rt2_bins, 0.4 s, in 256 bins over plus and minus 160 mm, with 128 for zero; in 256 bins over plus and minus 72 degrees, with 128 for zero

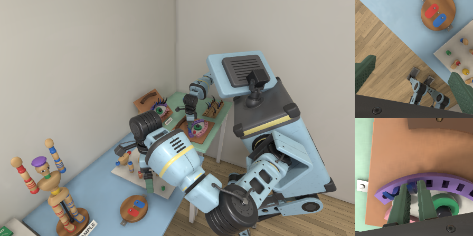R 484 -181 789, 0 -1 -100, 25 -97 2, 12. L 501 427 997, 1 0 -100, 34 -94 0, 110. Base. Camera 299 818 1492, 22 -82 -53, -97 -26 -1

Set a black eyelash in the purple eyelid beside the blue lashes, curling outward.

0 119 111 178 128 128 125 227 128 128 128 128 128 128 0 128 128 128
